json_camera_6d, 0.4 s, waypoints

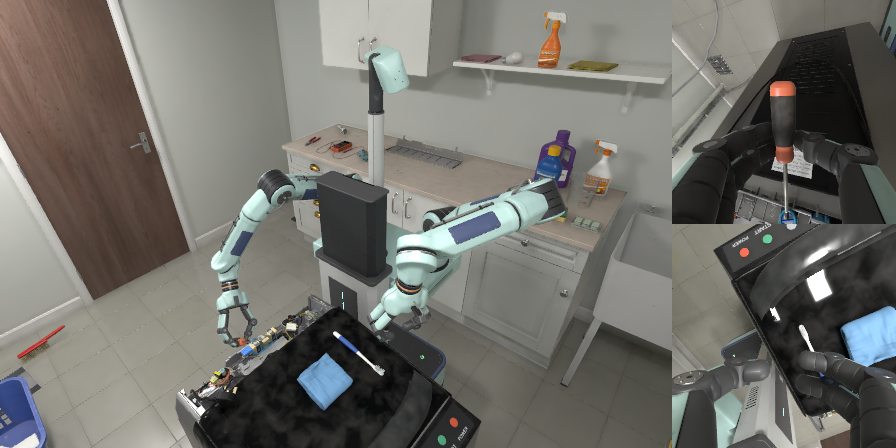R 160 283 988, -5 78 62, -96 14 -26, 31, tips 0 -28 159, 15 26 160, -15 25 160. L -340 410 1326, 23 96 -17, 81 -9 58, 20, tips 0 22 176, 15 -21 177, -15 -20 178. Camera 1869, -6 -84 -54
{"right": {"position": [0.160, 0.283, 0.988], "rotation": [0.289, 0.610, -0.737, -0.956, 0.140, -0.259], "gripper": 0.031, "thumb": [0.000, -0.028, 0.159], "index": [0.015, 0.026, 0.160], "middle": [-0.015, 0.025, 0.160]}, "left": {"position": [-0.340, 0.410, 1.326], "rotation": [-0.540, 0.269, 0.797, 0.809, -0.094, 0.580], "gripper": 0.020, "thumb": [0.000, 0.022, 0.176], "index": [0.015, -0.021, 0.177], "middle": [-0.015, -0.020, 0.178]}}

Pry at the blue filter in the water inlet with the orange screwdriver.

{"right": {"position": [0.160, 0.282, 0.988], "rotation": [0.281, 0.611, -0.740, -0.958, 0.135, -0.252], "gripper": 0.030, "thumb": [0.000, -0.027, 0.159], "index": [0.015, 0.025, 0.160], "middle": [-0.015, 0.025, 0.160]}, "left": {"position": [-0.342, 0.412, 1.327], "rotation": [-0.541, 0.265, 0.799, 0.809, -0.096, 0.580], "gripper": 0.006, "thumb": [0.000, 0.003, 0.168], "index": [0.015, -0.004, 0.171], "middle": [-0.015, -0.008, 0.174]}}
